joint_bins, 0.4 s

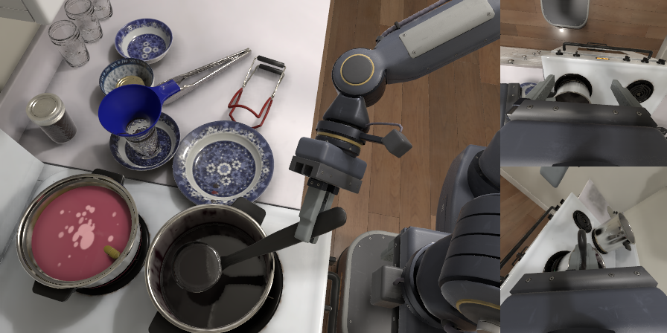R joints -35 32 -15 93 67 47 24, 490 129 1160, 15 89 -42, 65 24 72, 7. L joints -18 6 0 85 -19 95 17, 391 214 1209, 0 0 -100, 0 100 0, 110. Torso joints 536. Camera 545 300 1678, 7 -44 -89, -98 -19 1

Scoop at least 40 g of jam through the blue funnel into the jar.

111 131 111 86 91 156 209 0 128 128 128 128 128 128 128 255 128
